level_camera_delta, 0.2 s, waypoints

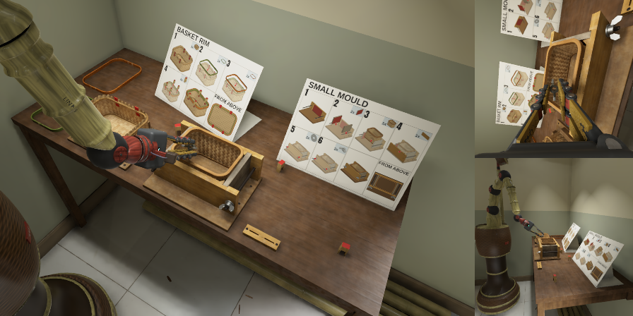R -98 689 645, 52 59 62, -14 77 -62, 19. Base. Camera 869, 5 75 66, 100 -6 0

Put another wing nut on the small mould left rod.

R454526469513480477481 B500500500
